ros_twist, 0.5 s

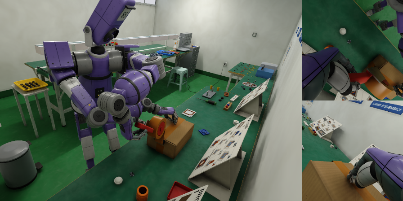R 304 377 916, 27 43 -86, 44 74 51, 0, tips 12 48 121, 21 50 125, 3 53 126, -12 51 122. L 456 42 1080, -12 93 -36, -9 35 93, 18, tips 17 -28 124, 20 -62 126, 4 -60 125, -12 -49 120. Base. Camera 953 -280 1522, -72 52 -46, 55 83 8

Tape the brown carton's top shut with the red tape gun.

right_twist: {linear: {x: 0.000, y: 0.000, z: 0.000}, angular: {x: 0.00, y: 0.00, z: 0.00}}
right_gripper: {position: 0.000}
right_thumb: {thumb_x: -0.001, thumb_y: -0.003, thumb_z: 0.002}
right_index: {index_x: 0.000, index_y: -0.002, index_z: -0.001}
right_middle: {middle_x: 0.001, middle_y: -0.002, middle_z: -0.001}
right_ring: {ring_x: 0.000, ring_y: -0.004, ring_z: 0.001}
left_twist: {linear: {x: -0.003, y: 0.003, z: -0.017}, angular: {x: 0.03, y: 0.00, z: -0.01}}
left_gripper: {position: 0.003}
left_thumb: {thumb_x: -0.003, thumb_y: 0.000, thumb_z: 0.001}
left_index: {index_x: 0.001, index_y: 0.001, index_z: 0.001}
left_middle: {middle_x: -0.001, middle_y: 0.002, middle_z: -0.002}
left_ring: {ring_x: 0.000, ring_y: 0.000, ring_z: 0.000}
cmd_vel: {linear: {x: 0.000, y: 0.000}, angular: {z: 0.000}}
